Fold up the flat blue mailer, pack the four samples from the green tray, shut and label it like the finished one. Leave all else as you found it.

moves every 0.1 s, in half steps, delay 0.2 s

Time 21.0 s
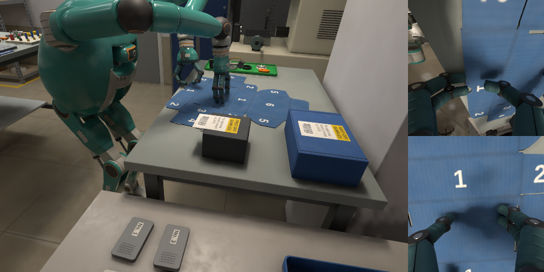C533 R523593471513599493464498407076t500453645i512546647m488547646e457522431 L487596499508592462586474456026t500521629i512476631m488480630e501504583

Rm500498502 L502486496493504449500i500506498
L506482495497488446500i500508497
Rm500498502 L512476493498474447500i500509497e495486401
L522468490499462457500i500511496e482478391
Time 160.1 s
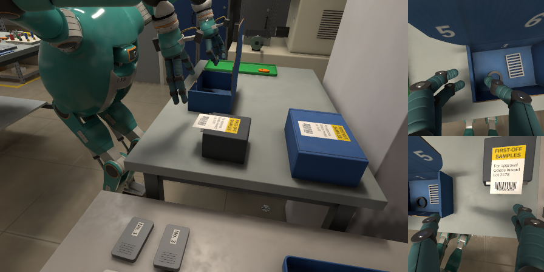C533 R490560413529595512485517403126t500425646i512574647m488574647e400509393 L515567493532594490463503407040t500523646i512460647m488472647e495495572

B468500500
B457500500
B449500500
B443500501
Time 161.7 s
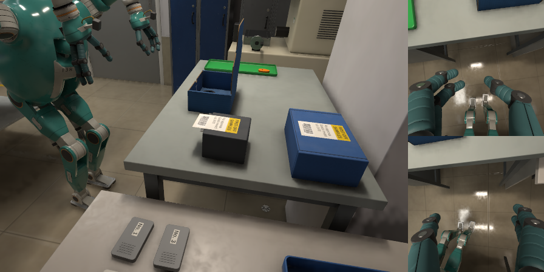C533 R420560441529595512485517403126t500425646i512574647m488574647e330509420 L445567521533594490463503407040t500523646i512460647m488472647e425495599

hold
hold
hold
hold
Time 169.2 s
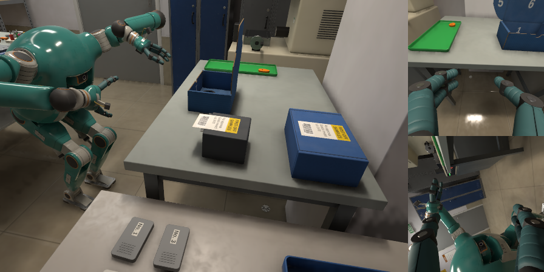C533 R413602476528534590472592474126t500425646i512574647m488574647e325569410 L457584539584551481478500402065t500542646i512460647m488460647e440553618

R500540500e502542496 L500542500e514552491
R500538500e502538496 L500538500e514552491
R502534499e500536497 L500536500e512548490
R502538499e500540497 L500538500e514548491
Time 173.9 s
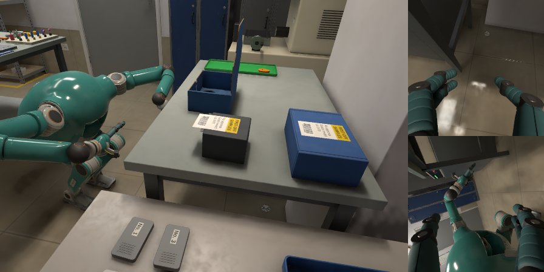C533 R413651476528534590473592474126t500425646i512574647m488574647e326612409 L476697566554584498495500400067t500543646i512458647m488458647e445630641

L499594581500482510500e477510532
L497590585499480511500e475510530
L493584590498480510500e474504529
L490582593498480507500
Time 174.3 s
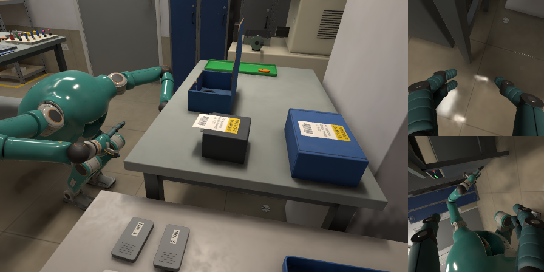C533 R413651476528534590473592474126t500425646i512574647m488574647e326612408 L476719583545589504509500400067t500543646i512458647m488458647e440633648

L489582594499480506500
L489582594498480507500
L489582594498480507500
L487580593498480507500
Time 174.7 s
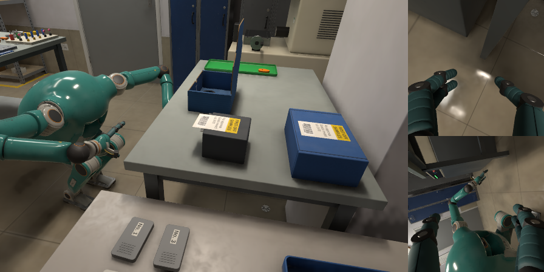C533 R413651476528534590473592473126t500425646i512574647m488574647e326612408 L474738604539592509524500403067t500543646i512458647m488458647e435634653

L485580592498480507500
L481578595499478506500
L478576597499480506500e495524504
L473574597498482504500e497530500
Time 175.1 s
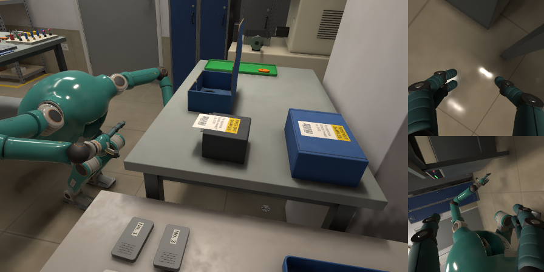C533 R413651476528534590473592474126t500425646i512574647m488574647e326612408 L471756625532594514540500408067t500543646i512458647m488458647e433640655

L470570596498480504500
L467570596498480504500
L468566590500482503500
L471560582498484501500
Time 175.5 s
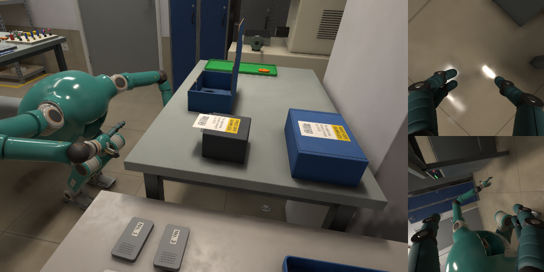C533 R413651476528534590473592473126t500425646i512574647m488574647e326612408 L465772647526595517553500415067t500543646i512458647m488458647e431647656

L477548567498488501500e481544508
L483536549500490503500e479534509
L493518526
hold
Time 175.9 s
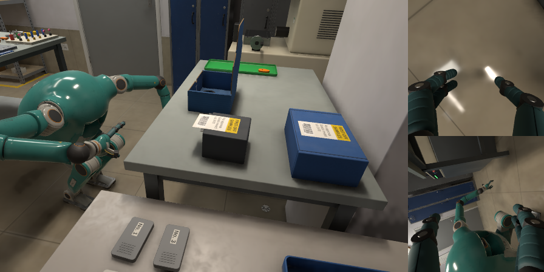C533 R413651476528534590473592474126t500425646i512574647m488574647e326612408 L458785664523596518562500422067t500543646i512458647m488458647e427656657

L500500500
hold
hold
B500500494
B500500483
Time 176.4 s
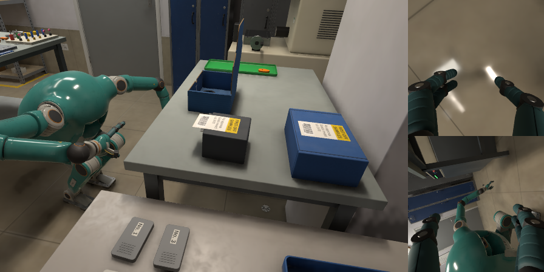C533 R413651476528534590473592473126t500425646i512574647m488574647e326612408 L458786666522596519564501423067t500543646i512458647m488458647e427657657

B500500470
B500500459
B500500449
B500500440
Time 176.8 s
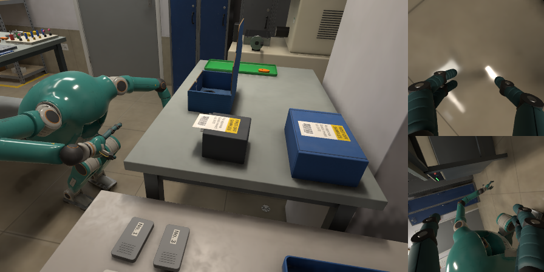C533 R407651470534534588471592475126t500425646i512574647m488574647e313612408 L465786656523596517558501419067t500543646i512458647m488458647e435657648

B500500434
B500500429
B500500426
B500500424
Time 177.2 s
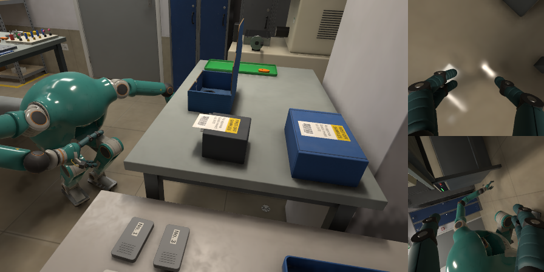C533 R389651454550534580467592481126t500425646i512574647m488574647e284612412 L481786627526596513542501409067t500543646i512458647m488458647e451657623

B500500425
B500500429
B500500434
B500500441
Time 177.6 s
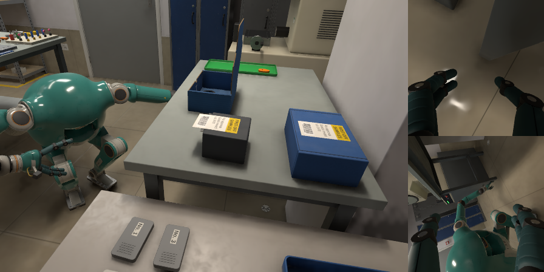C533 R364651440567534566463592490126t500425646i512574647m488574647e252612423 L493786587528596506520501402067t500543646i512458647m488458647e463657590

B500500448
B500500459
B500500470
B500500482
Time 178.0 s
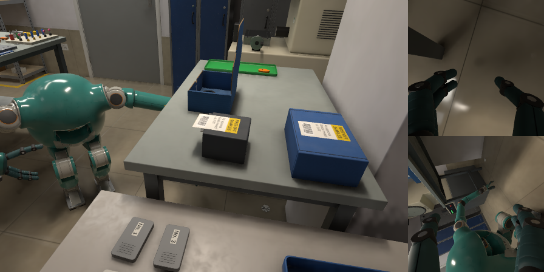C533 R343651434577534553462593496126t500425646i512574647m488574647e232612436 L496786556529596501502501400067t500543646i512458647m488458647e466657566

hold
B502503500
B506508501
B510512500
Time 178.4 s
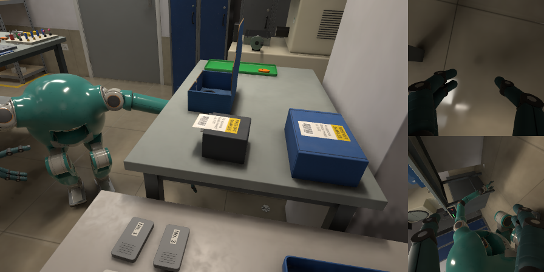C533 R338651433580534550462593498126t500425646i512574647m488574647e228612438 L496786547529596500498501400067t500543646i512458647m488458647e467657561

B513517500
B516521500
B519525500
B522528500
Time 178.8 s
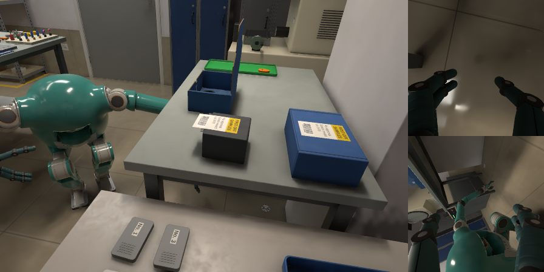C533 R345651431580534550462593498126t500425646i512574647m488574647e237612437 L504786546529596500498501400067t500543646i512458647m488458647e476657560

B525531500
B526533500
B527535500
B528536500
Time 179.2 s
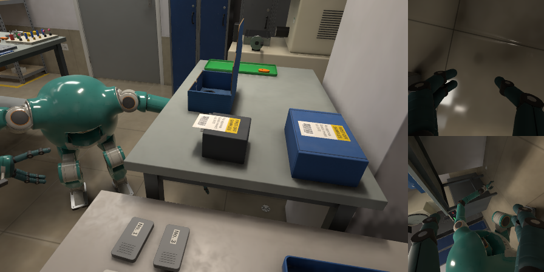C533 R362651429580534550462592498126t500425646i512574647m488574647e254612434 L520786544529596500498501400067t500543646i512458647m488458647e493657557

B528536501
B528536501
B527535500
B526533500
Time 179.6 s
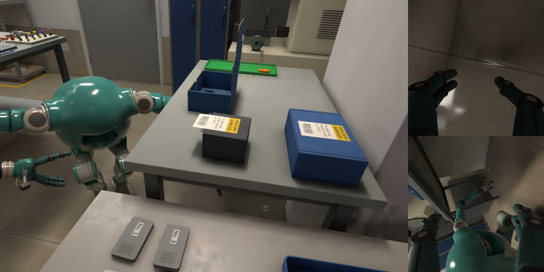C533 R382651426580534550462592498126t500425646i512574647m488574647e275612431 L540786541529596500498501400067t500543646i512458647m488458647e513657554

B524531500
B522529500
B519525500
B516521501
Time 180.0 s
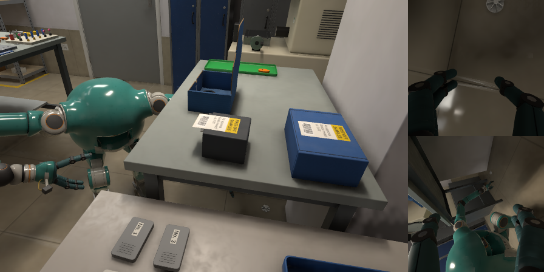C533 R400651423580534550462592498126t500425646i512574647m488574647e292612428 L558786538529596500498501400067t500543646i512458647m488458647e531657551

B513517501
B510513500
B506508500
B503503500
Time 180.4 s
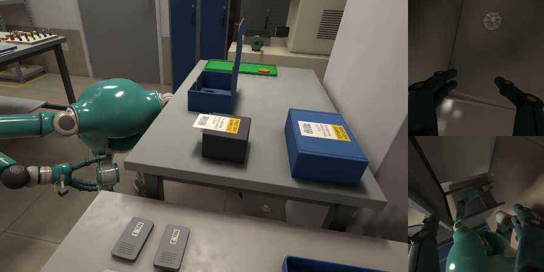C533 R412651421579534550462592498126t500425646i512574647m488574647e302612426 L569786536529596500498501400067t500543646i512458647m488458647e541657550

hold
hold
hold
hold
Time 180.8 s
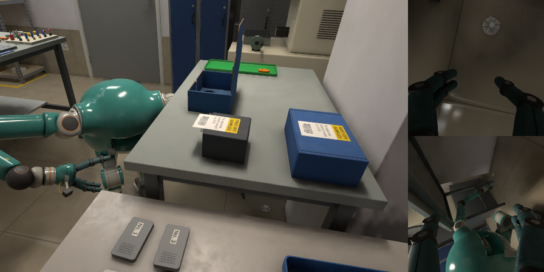C533 R413651420579534550462592498126t500425646i512574647m488574647e303612426 L571786536529596500498501400067t500543646i512458647m488458647e542657550

B501502500
B505507500
B511515500
B516522500
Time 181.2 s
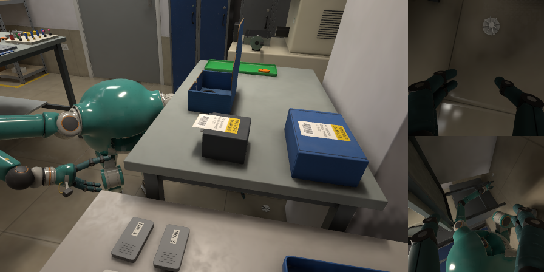C533 R414650420580534550462593498126t500425646i512574647m488574647e305612426 L572786536529596500498501400067t500543646i512458647m488458647e543657550

B520527500
B522530500
B522530500
B520528500
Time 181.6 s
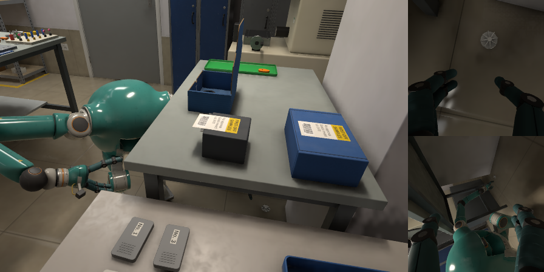C533 R428651419580534550462592498126t500425646i512574647m488574647e318612424 L586786534529596500498501400067t500543646i512458647m488458647e557657548

B516523500
B511516500
B506508500
hold
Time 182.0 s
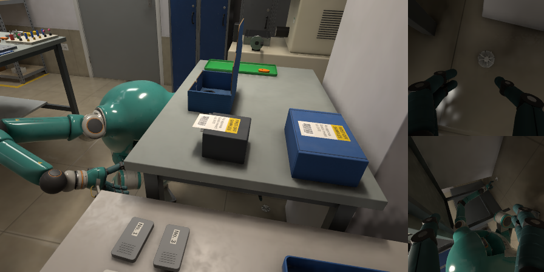C533 R441651417579534550462592498126t500425646i512574647m488574647e331612422 L599786533529596500498501400067t500543646i512458647m488458647e570657546

hold
hold
hold
hold
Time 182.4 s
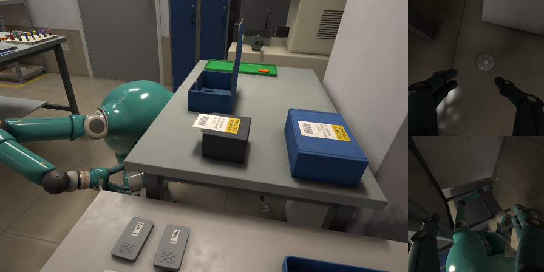C533 R442651417579534550462592498126t500425646i512574647m488574647e332612422 L599786532529596500498501400067t500543646i512458647m488458647e570657546

hold
B502506500
B504514500
B505519500
B504519500
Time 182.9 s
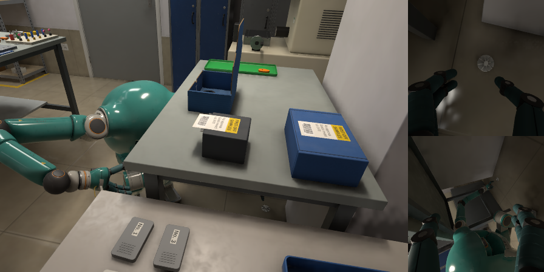C533 R444651418580534550462593498126t500425646i512574647m488574647e334612423 L602786533529596500498501400067t500543646i512458647m488458647e573657547

B503513500
hold
hold
hold
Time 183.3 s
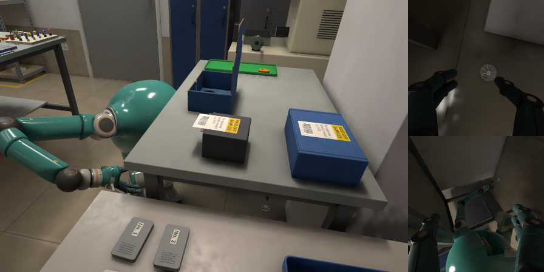C533 R450651419579534550462592498126t500425646i512574647m488574647e340612424 L608786535529596500498501400067t500543646i512458647m488458647e579657548

hold
hold
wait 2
Le497504513
Le495506519
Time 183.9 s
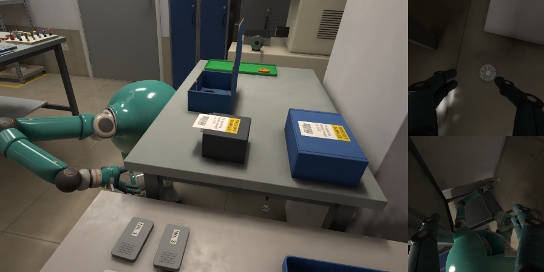C533 R450651419579534550462592498126t500425646i512574647m488574647e340612424 L608786534529596500498501400067t500543646i512458647m488458647e578657548

Le493506523
Le491508528
Le492508525
Le492508522
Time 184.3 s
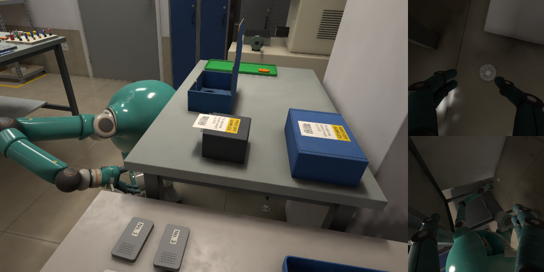C533 R450651419579534550462592498126t500425646i512574647m488574647e340612424 L607786534529596500498501400067t500543646i512458647m488458647e577659553

Le492510522
Le489512527
Le487514528
Le487514526
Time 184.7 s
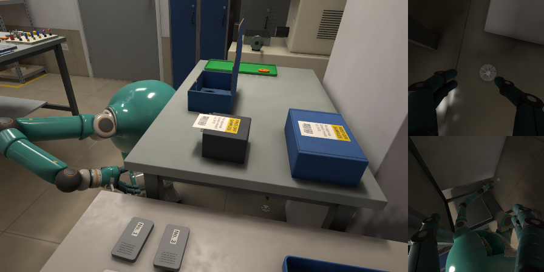C533 R450651419579534550462592498126t500425646i512574647m488574647e340612424 L607786534529596500498501400067t500543646i512458647m488458647e575661558

Le486514527
Le484516528
L502508493499500506500
L508518481501498514500
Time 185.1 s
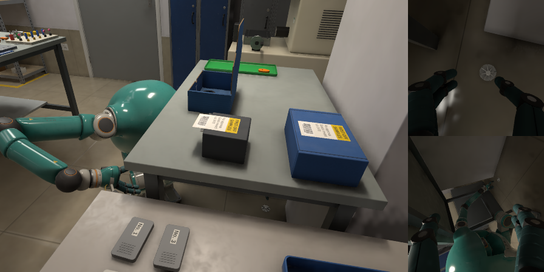C533 R450651419579534550462592498126t500425646i512574647m488574647e340612424 L608786535529596500498501400067t500543646i512458647m488458647e572664564

L514528466502496522500e499538457
L517536461501496527500e490560449
L512540464500498526500e483566447
L504540473501498517500e477564452
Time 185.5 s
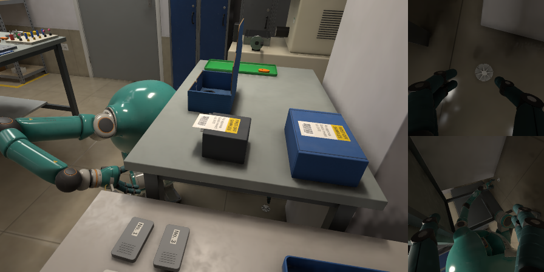C533 R450651419579534550462592497126t500425646i512574647m488574647e340612424 L610792529514599502501502400068t500543646i512458647m488458647e571672556

L501538489502500509500e476552460
L502530496
L500518500500500500500
hold
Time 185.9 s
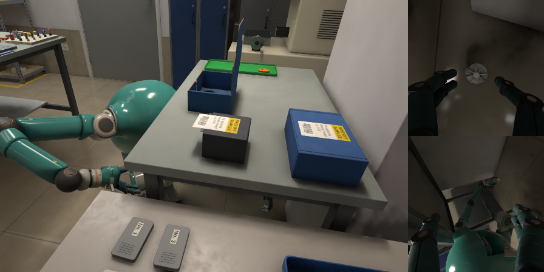C533 R450651419579534550462592498126t500425646i512574647m488574647e340612424 L610800525505600502501502400068t500543646i512458647m488458647e566684547

hold
hold
L502512499
L502524499
L500526497
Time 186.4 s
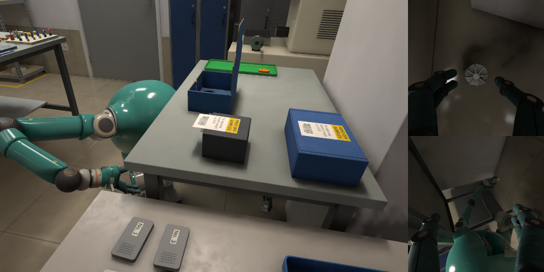C533 R450651419579534550462592498126t500425646i512574647m488574647e340612424 L611801525505600502501502400068t500543646i512458647m488458647e565686546

L502520499
L500516500
L498512501
hold
